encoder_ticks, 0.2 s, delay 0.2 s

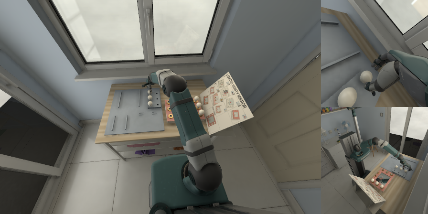R joints -15 56 68 19 0, 762 199 845, 0 0 -100, 97 25 0, 50, tips 15 14 124, 24 80 126, 7 79 125. Torso joints 583. Base. Head -5 52. Camera 15 167 1528, 61 -6 -79, -9 -100 0
1882,2688,2824,2260,2047,50,15,14,124,24,80,126,7,79,125,583,0,0,2048,1990,2639

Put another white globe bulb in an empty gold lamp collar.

1880,2720,2819,2232,2049,34,15,22,124,23,69,126,7,70,125,583,0,0,2048,1989,2639
